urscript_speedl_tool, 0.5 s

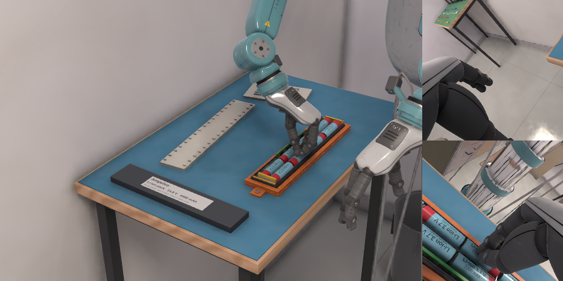R 161 698 1146, 0 100 0, 81 0 -59, 0, tips 15 40 124, 22 48 125, 4 45 123. L 230 602 821, 0 100 0, 80 0 60, 96, tips 15 12 123, 21 -106 124, 4 -106 125. Base. Camera 736, -2 51 86, 100 3 0

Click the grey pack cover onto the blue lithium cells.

speedl(in_tool([-0.028, -0.017, -0.053, 0.00, 0.00, 0.25]), a=5) # right
rq_move(104) # right
set_thumb([-0.003, -0.081, 0.005]) # right
set_index([0.001, 0.089, 0.006]) # right
set_middle([0.000, 0.086, 0.003]) # right
speedl(in_tool([0.000, 0.000, 0.000, 0.00, 0.00, 0.00]), a=5) # left
rq_move(0) # left
set_thumb([0.000, 0.000, 0.000]) # left
set_index([0.000, 0.000, 0.000]) # left
set_middle([0.000, 0.000, 0.000]) # left
set_base([0.000, 0.000, 0.000])
